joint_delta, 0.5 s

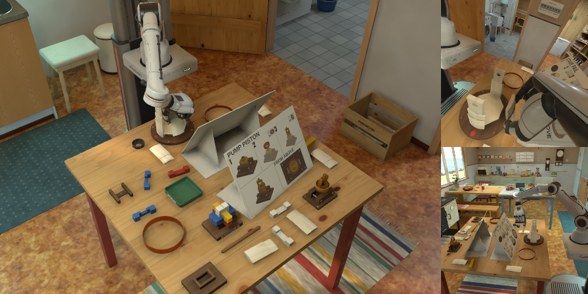R joints 31 46 70 -115 -120 104, 544 -205 162, -30 1 -96, 3 100 0, 32, tips 21 31 176, 21 103 178, 9 64 89, -14 60 80, -31 60 72. Torso joints 535. Base. Camera 1932 -1053 1464, -58 46 -68, 62 78 0

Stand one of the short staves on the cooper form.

R444578463493440577485t501531492i504469492m500500500r499501499l501500500 B500500500
